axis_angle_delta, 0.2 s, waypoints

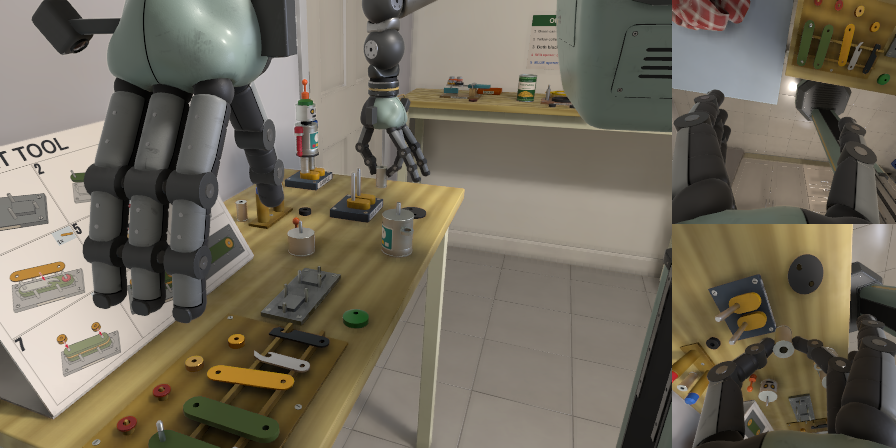R 411 -300 967, -1 0 -100, -96 26 1, 18, tips 0 -19 145, 23 85 142, 0 16 146, -23 85 142. L 357 431 1147, 0 0 -100, 0 -100 0, 126, tips 0 76 145, 23 -74 147, 0 -74 147, -23 -74 147. Base. Camera 202 685 1269, 28 -88 -39, -96 -30 -1

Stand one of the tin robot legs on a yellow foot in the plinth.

right position: 3.4 -2.5 2.0; rotation: -0.97 -0.16 0.16 0.2; gripper: 0.3; thumb: 0.0 1.0 -0.4; index: 0.0 -0.3 0.2; middle: 0.0 -1.6 -0.6; ring: 0.0 -0.3 0.2
left position: 0.0 0.0 0.0
base: 0.0 0.0 0.0
